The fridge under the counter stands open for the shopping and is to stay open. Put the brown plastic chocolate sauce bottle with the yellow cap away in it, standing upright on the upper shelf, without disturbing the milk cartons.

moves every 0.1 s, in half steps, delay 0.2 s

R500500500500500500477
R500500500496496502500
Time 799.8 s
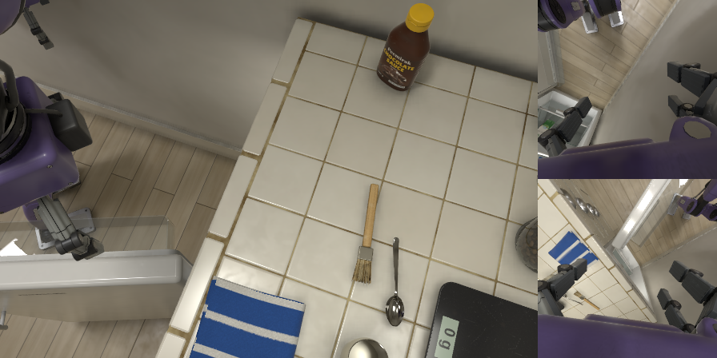C570 R449622288500600500458500591128e424574367 L360730438500600500458500591128e287698469

R499502502490490508500
R498502503485484514500
R498502503481480516500
R501502503480476518500
R501500503479476520500
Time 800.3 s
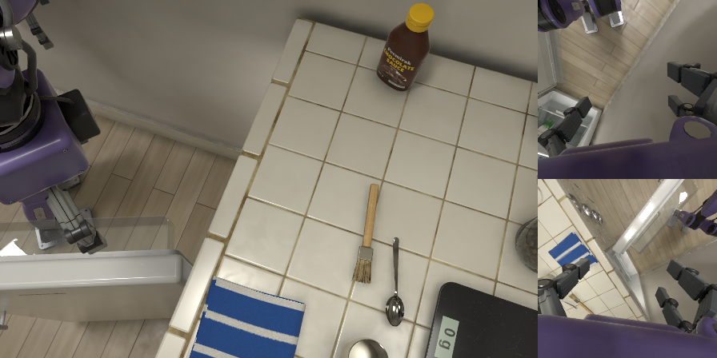C570 R449622288493599491449504586115e424577370 L360730438500600500458500591128e287698469

R499500502479476520500
R501500503479476520500
R503498502479478520500
R503496502479478520500
R504494500481476519500
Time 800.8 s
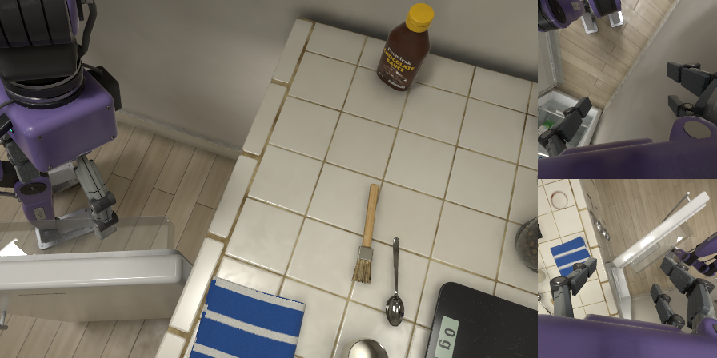C570 R449622289480593469430509571105e424586379 L360730438500600500458500591128e287698469

R506494501481476519500e491528530
R508492502480476521500
R510492503480476521500
R512490503480476521500
R512490503480476521500
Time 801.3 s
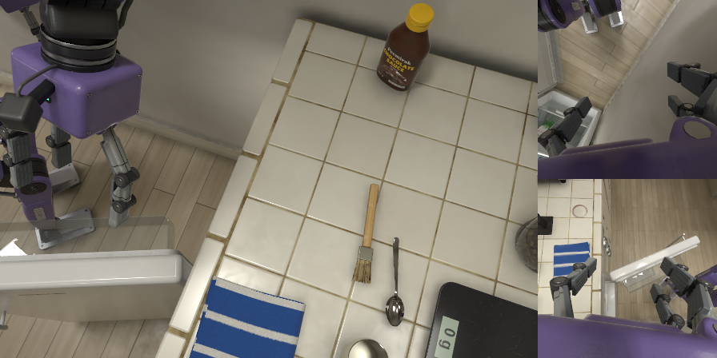C570 R450620289473581447414505551105e422595388 L360730438500600500458500591128e287698469

R512490503480478521500
R514490504480478521500
R519488504482476522500
R520488505482476522500
R521488508482476522500e483526525
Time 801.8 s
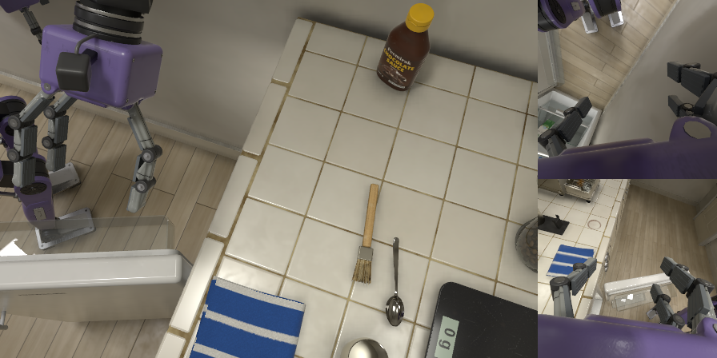C570 R454618290473564428405495531105e419605394 L360730438500600500458500591128e287698469

R523490509482478522500
R523488509482478522500
R526488511481476524500
R526490511481476524500
R527490514482478522500
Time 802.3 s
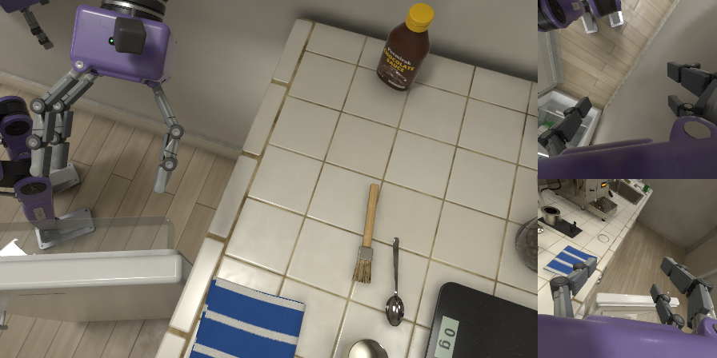C570 R460614292479545413403477512105e415613400 L360731438500600500458500591128e287698469

R528490515484478523500
R530490516483478525500
R530492516481478524500
R532494517481478524500
R534492518483478525500
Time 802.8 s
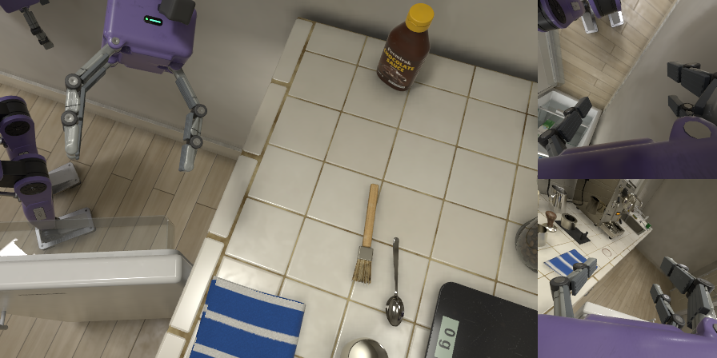C570 R468611296491526404410456497105e411621404 L360730438500600500458500591128e287698469

R535494519484478523500e482516515
R534494521482478522500e482516515
R536496522481478524500
R536498522483478525500
R536498522483478525500
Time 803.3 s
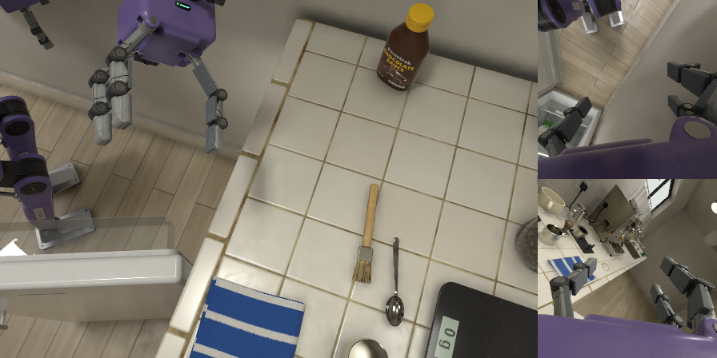C570 R478610302507509401424436489105e406627408 L360731438500600500458500591128e287698469

R536498522481478524500
R537498524481478524500
R538498526481480524500
R538500526479480523500
R538500523479478523500
